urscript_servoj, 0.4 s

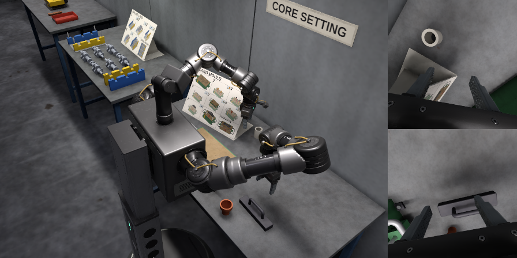R joints 120 38 -123 136 -64 7 3, 392 -260 133, 0 0 -100, 0 -100 0, 82. L joints 114 8 -125 86 -62 22 -70, 586 128 145, 6 5 -100, -83 -55 -8, 68. Torso joints 737. Base. Camera -359 -955 1269, 38 67 -64, 87 -50 -1
servoj([2.0916, 0.6575, -2.1434, 2.3754, -1.1202, 0.1169, 0.0584]) # right
rq_move(65) # right
servoj([1.9957, 0.1431, -2.1814, 1.5079, -1.0849, 0.3835, -1.2189]) # left
rq_move(98) # left
set_torso([0.737])
set_base([0.000, 0.000, 0.0000])

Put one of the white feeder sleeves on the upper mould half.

servoj([2.0898, 0.6593, -2.1445, 2.3723, -1.1196, 0.1168, 0.0537]) # right
servoj([1.8256, -0.0245, -2.3079, 0.9264, -1.0850, 0.6194, -1.7186]) # left
set_base([0.000, 0.000, 0.0001])
